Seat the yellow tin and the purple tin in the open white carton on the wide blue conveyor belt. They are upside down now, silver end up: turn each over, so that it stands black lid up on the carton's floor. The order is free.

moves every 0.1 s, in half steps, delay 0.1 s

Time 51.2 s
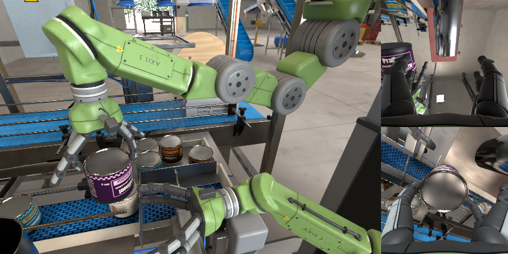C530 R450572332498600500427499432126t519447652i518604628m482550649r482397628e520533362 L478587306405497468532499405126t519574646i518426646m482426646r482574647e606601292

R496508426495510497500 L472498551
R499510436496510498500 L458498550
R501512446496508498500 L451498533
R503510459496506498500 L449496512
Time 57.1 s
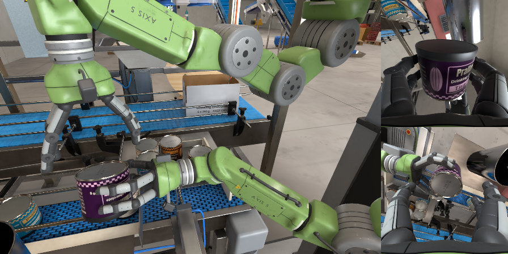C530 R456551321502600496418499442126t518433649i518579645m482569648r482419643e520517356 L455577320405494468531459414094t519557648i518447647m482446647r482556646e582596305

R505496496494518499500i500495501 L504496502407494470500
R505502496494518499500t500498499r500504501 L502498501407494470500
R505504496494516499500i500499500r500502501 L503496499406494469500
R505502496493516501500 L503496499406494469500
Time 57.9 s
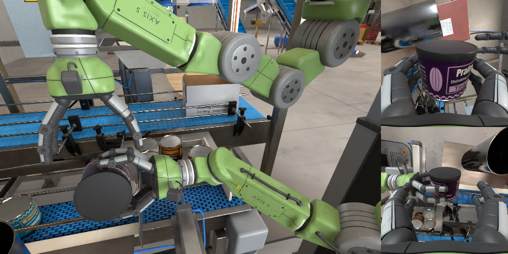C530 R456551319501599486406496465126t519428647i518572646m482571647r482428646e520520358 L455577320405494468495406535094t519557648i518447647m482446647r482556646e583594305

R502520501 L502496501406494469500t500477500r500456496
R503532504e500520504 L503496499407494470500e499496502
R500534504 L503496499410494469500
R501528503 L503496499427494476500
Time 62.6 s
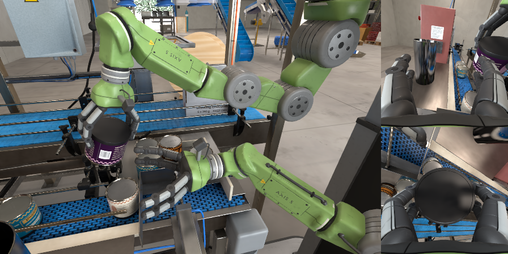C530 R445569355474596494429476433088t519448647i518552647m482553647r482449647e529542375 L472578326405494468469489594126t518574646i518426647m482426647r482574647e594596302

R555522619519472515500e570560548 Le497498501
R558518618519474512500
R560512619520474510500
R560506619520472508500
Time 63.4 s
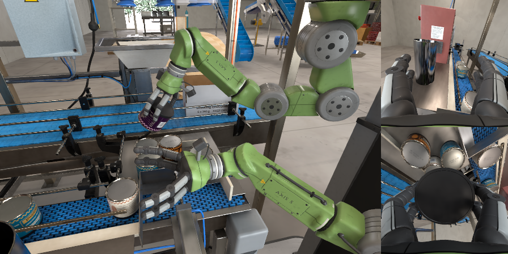C530 R470576412456590505471491405088t519448647i518552647m482552647r482449647e560561393 L472578326405494468469489594126t518574646i518426647m482426647r482574647e593596302

R563490618523476503500
R564488615524478501500
R567486614527478500500
R568484612527478500500
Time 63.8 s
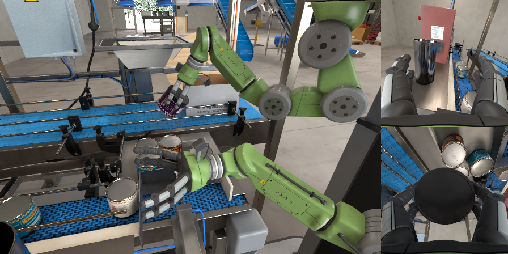C530 R482574435453588510486504401088t519448647i518552647m482552647r482449647e567563398 L472578326405494468469489594126t518574646i518426647m482426647r482574647e593596302

R570482613526480498500
R572480609527480496500
R572476609530480495500
R571476611529480492500
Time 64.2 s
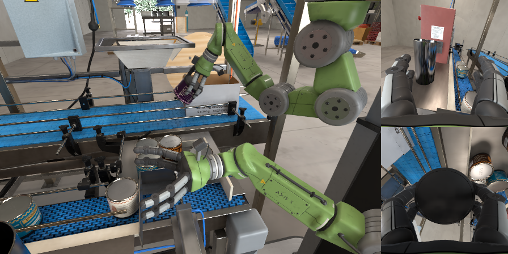C530 R498571463452585520505526404088t519448647i518552647m482553647r482449647e570563403 L472578326405494468469489594126t518574646i518426647m482426647r482574647e593596302

R568472612528480490500
R563468614527480487500
R553462615526480484500
R547460617523480482500
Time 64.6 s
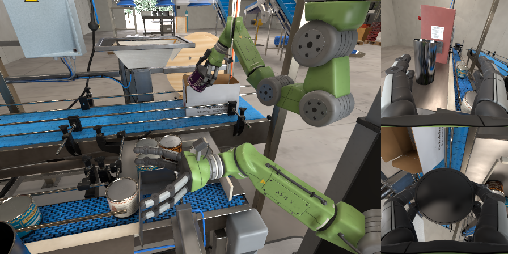C530 R510566485454584528521541411088t519448647i518552647m482553647r482449647e571559413 L472578326405494468469489594126t518574646i518426647m482426647r482574647e593596302

R544462620518478478500
R542466623517478473500
R539476620512478468500
R539490612508476463500i501458493m501458493r501541493
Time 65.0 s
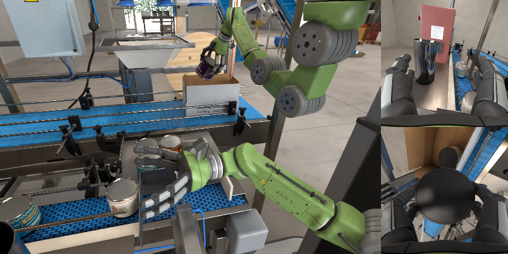C530 R521559515465588533546546424088t519448647i518552647m482553647r482449647e568546431 L472578326405494468469489594126t518574646i518426647m482426647r482574647e593596302

R539500599504478462500i501458493m501458493r501541493
R541506586500480462500i501458493m501459493r501541493e475458584 Le499498502
R541504569495480461500t499523498i501458493m501459493r501541493e475464575
R540502552494482463500i501458493m501459493r501541493e479454557 Le499494502
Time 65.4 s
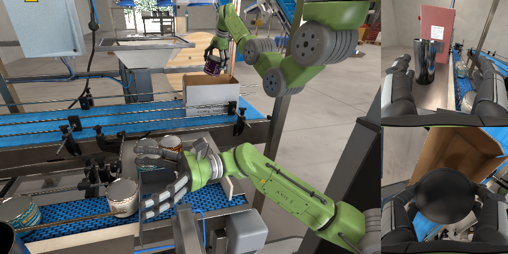C530 R529561534484595529568531433088t519448647i518552647m482553647r482449647e563532449 L472578326405494468469489594126t518574646i518426647m482426647r482574647e593596302

R539500538495484466500i501458493m501458493r501541493e481456544
R535500525495486470500i501458493m501458493r501541493e482466534 Le499500502
R528494515495490475500i501458493m501458493r501541493e486476527
R522496509497492480500i501458493m501459493r501541493
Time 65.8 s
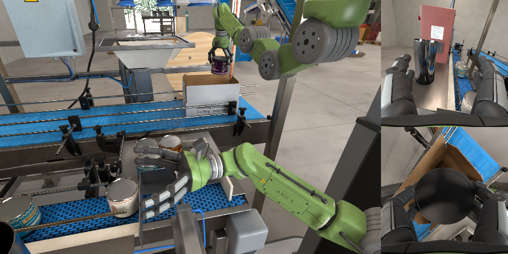C530 R539562544508597522582506443088t519448647i518552647m482552647r482449647e560523460 L472578326405494468469489594126t518574646i518426647m482426647r482574647e594595301

R512494504498496490500i501458493m501459493r501541493
Ri502458493m502459493r502541493
Ri502458493m502459493r502541493
Ri502458493m502459493r502541493
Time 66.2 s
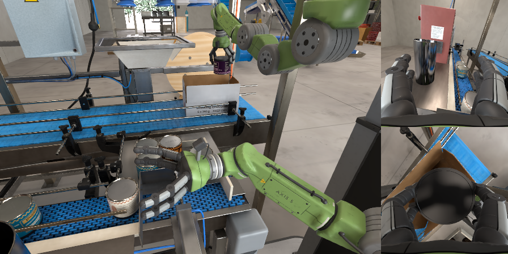C530 R541562546514597520583500445088t519448647i518552647m482553647r482449647e558521462 L472578326405494468469489594126t518574646i518426647m482426647r482574647e594595302

Ri502458493m502459493r502541493
Ri502458493m502459493r502541493
R503494495i502458493m502459493r502541493 L502500496
Ri502458493m502459493r502541493
R503494495i502458493m502459493r502541493
Ri502458493m502459493r502541493
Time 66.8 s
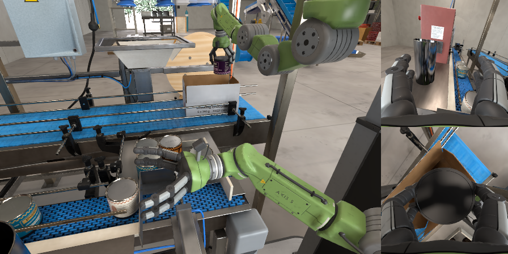C530 R541562545514597521583500445088t519448647i518552647m482553647r482449647e558521462 L472578326405494468469489594126t518574646i518426647m482426647r482574647e594595301

Ri502458493m502459493r502541493
Ri502458493m502459493r502541493
R502508496i502458493m502459493r502541493
R502532496i502458493m502459493r502541493
R503556495i502458493m502459493r502541493
R505572496i502458493m502459493r502541493
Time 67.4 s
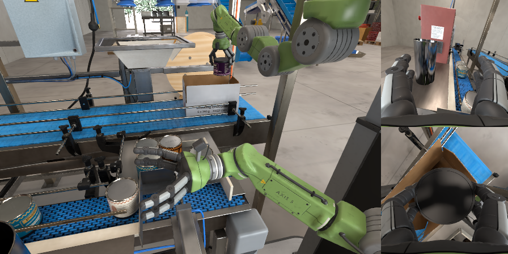C530 R541566545514597521583500445088t519448647i518552647m482552647r482449647e558524462 L472578326405494468469489594126t518574646i518426647m482426647r482574647e594595301

R504584497i502458493m502459493r502541493
R504592497i502458493m502459493r502541493
R502594496i502458493m502459493r502541493
R502590496i502458493m502459493r502541493
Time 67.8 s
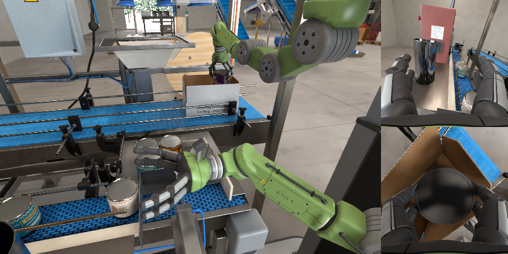C530 R541585545514597520583500445088t519448647i518552647m482552647r482449647e559536460 L472578326405494468469489594126t518574646i518426647m482426647r482574647e594595301

R502582496i502458493m502459493r502541493
R504574497i502458493m502459493r502541493
R504564497i502458493m502459493r502541493
R502552496i502458493m502459493r502541493
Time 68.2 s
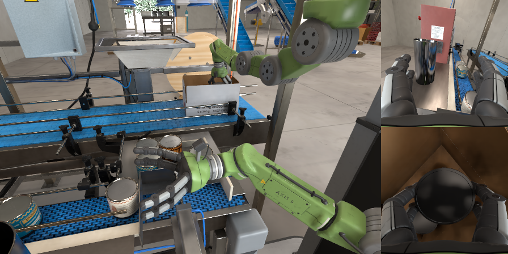C530 R541602545514597520583500445088t519448647i518552647m482552647r482449647e559546459 L472578326405494468469489594126t518574646i518426647m482426647r482574647e594595301

R502540496i502458493m502459493r502541493
R502532496i502458493m502459493r502541493
R504522497i502458493m502459493r502541493
R502514496i502458493m502459493r502541493
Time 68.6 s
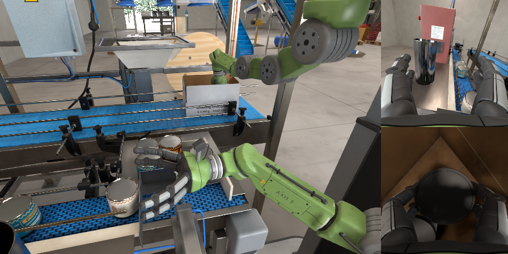C530 R541616545514597520583500445088t519448647i518552647m482552647r482449647e559550459 L472578326405494468469489594126t518574646i518426647m482426647r482574647e594595301

R502510496i502458493m502459493r502541493
R502508496i502458493m502459493r502541493
R504504497i502458493m502459493r502541493
Ri502458493m502459493r502541493
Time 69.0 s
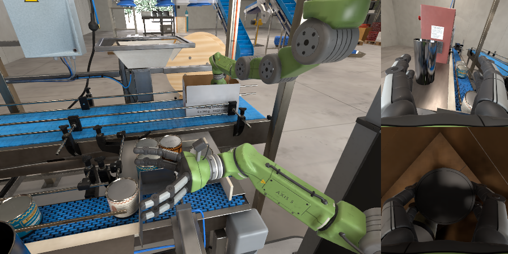C530 R541619545514597521583500445088t519448647i518552647m482553647r482449647e559550460 L472578326405494468469489594126t518574646i518426647m482426647r482574647e594595301

Rt499523499i502458494m502459494r502541494
Ri502458494m502459494r502541494
Ri502458493m502459493r502541493
R502500496t499512500i501478499m501478499r501521499
R502498496t501500500i500500501m500500501r500500501
R502496496t500499500i500501500m500501500r500499500
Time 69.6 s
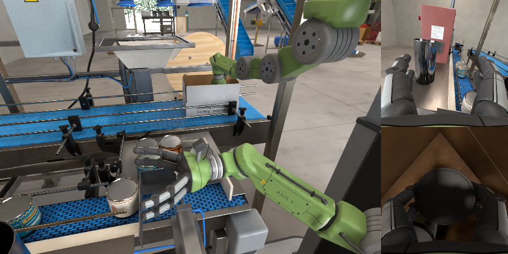C530 R541620545513597521583501445088t519448647i518552647m482553647r482448646e559550460 L472578326405494468469489594126t518574646i518426647m482426647r482574647e594595301

R502494496t500499500i500501500m500501500r500499500
Rt500498500i500501500m500501500r500499500
R502492496t500497500i500501500m500502500r500498500
R502482496t500491500i500508500m500508500r500491500
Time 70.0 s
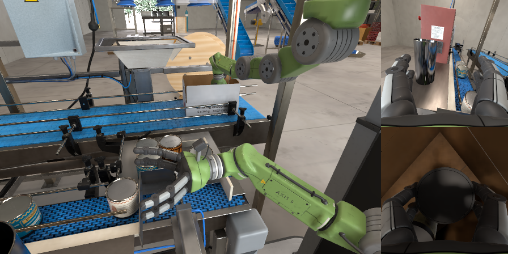C530 R541619545513597521583500445093t519446647i518555647m482556647r482446647e559550460 L472578326405494468469489594126t518574646i518426647m482426647r482574647e594595301

R502464496t499489500i500513499m500511500r500488500
R504444497i500510500m500508500
R504428497i500504500
R504420497r500499500 L504498497
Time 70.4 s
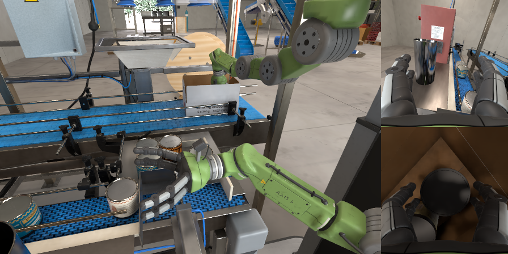C530 R541612545513597521583500445115t519435647i518566647m482565647r482435647e559549459 L472578326405494468469489594126t518574646i518426647m482426647r482574647e594595301

R503412499i500499500
R503412499
R502418496
R502428496
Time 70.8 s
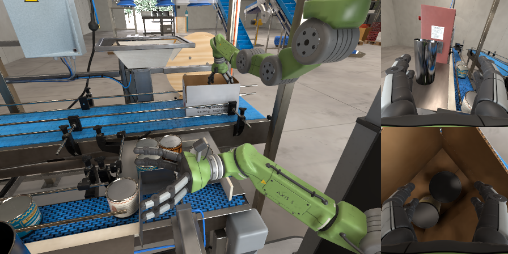C530 R541594545513597521583501445116t518434647i518566647m482566647r482434647e559542460 L472578326405494468469489594126t518574646i518426647m482426647r482574647e594595301

R504436497
R504444497
R504454497
R501466498
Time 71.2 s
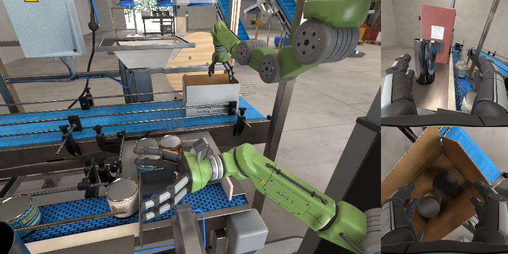C530 R541580545513597521583500445116t518434647i518566647m482566647r482434647e559535461 L472578326405494468469489594126t518574646i518426647m482426647r482574647e594595301

hold
R504496497
hold
hold
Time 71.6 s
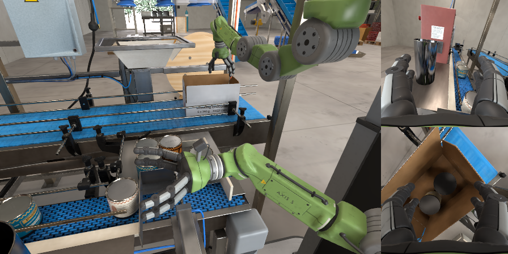C530 R541576545514597521583500445116t518434647i518566647m482566647r482434647e559532461 L472578326405494468469489594126t518574646i518426647m482426647r482574647e594595301

hold
hold
hold
hold
